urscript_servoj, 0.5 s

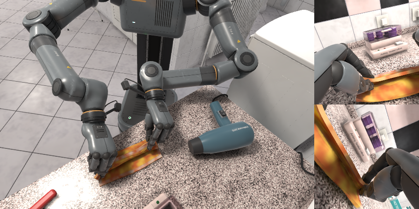R joints 64 44 -58 78 -143 35 -166, 742 -42 829, 57 -11 -81, 65 66 37, 0, tips 15 35 125, 24 49 124, 6 45 63, -14 43 56. L joints 51 43 -70 109 -3 -91 126, 637 81 832, 57 -11 -81, -66 -65 -38, 0, tips 15 -38 124, 24 -51 125, 6 -45 63, -14 -43 56. Torso joints 507. Camera 916 98 1354, -64 -3 -77, -13 99 7
servoj([1.1171, 0.7634, -1.0066, 1.3700, -2.5026, 0.6191, -2.9009]) # right
rq_move(255) # right
set_thumb([0.015, 0.035, 0.125]) # right
set_index([0.024, 0.049, 0.124]) # right
set_middle([0.006, 0.045, 0.063]) # right
set_ring([-0.014, 0.043, 0.056]) # right
servoj([0.8941, 0.7447, -1.2203, 1.9043, -0.0502, -1.5913, 2.1936]) # left
rq_move(255) # left
set_thumb([0.015, -0.038, 0.124]) # left
set_index([0.024, -0.051, 0.125]) # left
set_middle([0.006, -0.045, 0.063]) # left
set_ring([-0.014, -0.043, 0.056]) # left
set_torso([0.507])

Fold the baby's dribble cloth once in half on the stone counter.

servoj([1.1817, 0.7655, -1.0777, 1.3424, -2.4782, 0.6006, -2.8590]) # right
rq_move(202) # right
set_thumb([0.017, 0.021, 0.123]) # right
set_index([0.026, 0.073, 0.125]) # right
set_middle([0.006, 0.044, 0.073]) # right
set_ring([-0.013, 0.040, 0.066]) # right
servoj([0.8997, 0.7582, -1.2097, 1.9035, -0.0385, -1.5798, 2.1827]) # left
rq_move(202) # left
set_thumb([0.017, -0.021, 0.123]) # left
set_index([0.026, -0.074, 0.125]) # left
set_middle([0.006, -0.044, 0.074]) # left
set_ring([-0.013, -0.040, 0.066]) # left
